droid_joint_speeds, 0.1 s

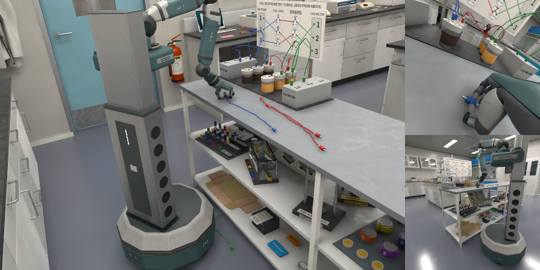R joints 34 67 129 -55 21, 397 -198 795, 17 14 -97, 63 -77 0, 2, tips 17 34 106, 18 59 107, 6 43 68. Torso joints 762. Base. Camera -1040 -1136 1437, 71 55 -44, 58 -81 -8

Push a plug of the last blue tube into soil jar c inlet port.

[0.02, 0.19, 0.05, -0.47, 0.77, 0.99, 0.000, 0.000, 0.000, 0.000, 0.000, 0.000, 0.000, 0.000, 0.000, 0.000, 0.000, 0.000, 0.00]
